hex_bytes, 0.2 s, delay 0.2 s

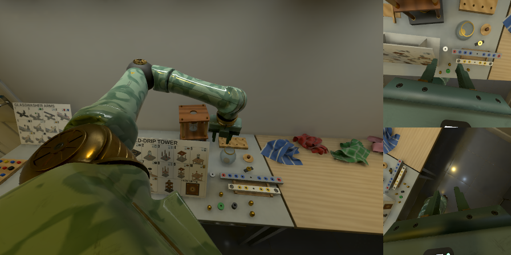R 485 203 -202, 30 92 24, 62 0 -78, 34. L 124 390 380, 3 98 17, 98 1 -21, 46. Base. Head 51 40. Camera 705, 0 65 76, 100 0 0

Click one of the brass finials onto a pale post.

800800800800800800B196698B898B7E87F987494E800800800800800
